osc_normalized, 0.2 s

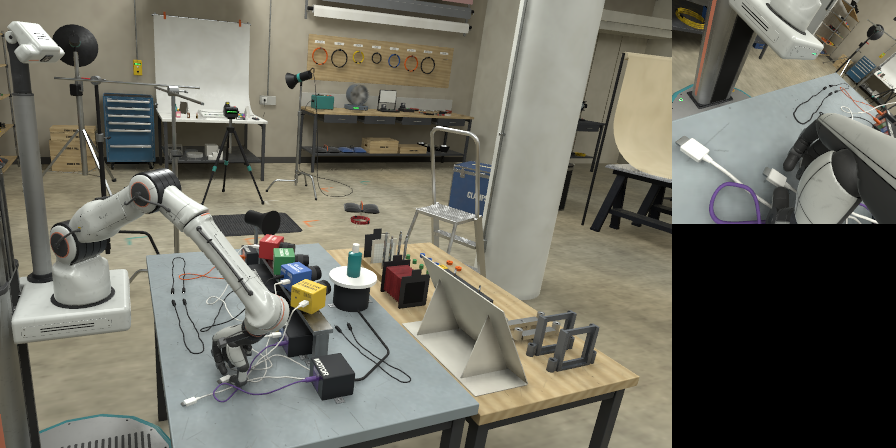R 422 -356 -1, 0 0 -100, -33 94 0, 14, tips 24 42 154, 24 91 157, 9 61 105, -14 57 94, -30 55 85. Base. Camera 190 -1509 836, 38 87 -31, 92 -38 8

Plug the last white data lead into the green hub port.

[0.000, 0.000, 0.000, 0.000, 0.000, 0.000, 0.86, -0.003, 0.030, 0.000, 0.005, -0.041, -0.004, 0.000, 0.000, 0.000, 0.000, 0.000, 0.000, 0.000, 0.000, 0.000, 0.000, 0.000, 0.000]
